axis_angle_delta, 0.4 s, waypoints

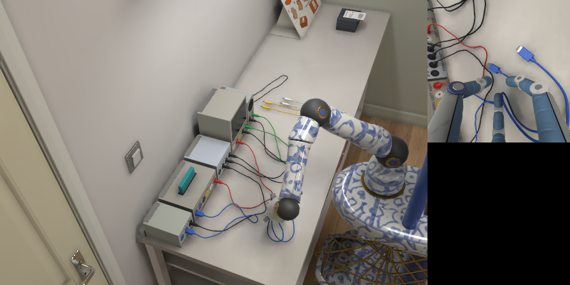R 398 257 877, 34 -48 -81, -47 66 -58, 29, tips 0 -23 147, 20 11 146, -20 11 146. Base. Camera 68 1230 2287, 35 -61 -71, -90 -43 -8

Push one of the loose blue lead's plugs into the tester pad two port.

position: 1.3 -2.3 -1.8; rotation: -0.49 -0.40 0.77 8.6; gripper: 3.0; thumb: 0.0 0.0 -0.1; index: 0.1 0.0 0.0; middle: 0.0 0.0 0.0
base: 0.0 0.0 0.0
